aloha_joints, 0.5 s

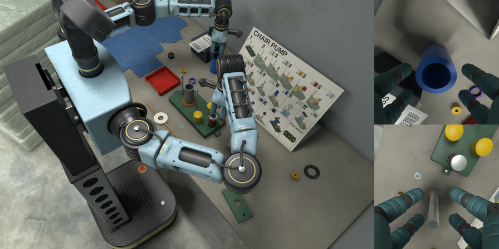R joints 92 61 -77 124 99 -101 34, 384 -204 195, 0 1 -100, 86 51 0, 30, tips 18 -23 131, 19 23 131, -19 23 131, -19 -24 131. L joints 90 11 -92 46 -88 89 -103, 614 113 113, 0 0 -100, -74 -68 0, 57, tips 18 37 131, 19 -37 131, -19 -37 131, -19 36 131. Torso joints 672. Base. Camera -36 -631 999, 30 46 -83, 84 -54 0
[1.577, 0.195, -1.611, 0.796, -1.543, 1.547, -1.797, 0.51, 0.018, 0.037, 0.131, 0.019, -0.037, 0.131, -0.019, -0.037, 0.131, -0.019, 0.036, 0.131, 1.602, 1.058, -1.345, 2.166, 1.732, -1.764, 0.590, 0.27, 0.018, -0.023, 0.131, 0.019, 0.023, 0.131, -0.019, 0.023, 0.131, -0.019, -0.024, 0.131, 0.672, 0.000, 0.000, 0.000]

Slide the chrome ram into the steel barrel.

[1.577, 0.196, -1.612, 0.797, -1.543, 1.546, -1.796, 0.51, 0.018, 0.037, 0.131, 0.019, -0.037, 0.131, -0.019, -0.037, 0.131, -0.019, 0.037, 0.131, 1.534, 1.193, -1.358, 2.034, 1.639, -1.742, 0.306, 0.27, 0.018, -0.023, 0.131, 0.019, 0.024, 0.131, -0.019, 0.024, 0.131, -0.019, -0.024, 0.131, 0.672, 0.000, 0.000, 0.000]
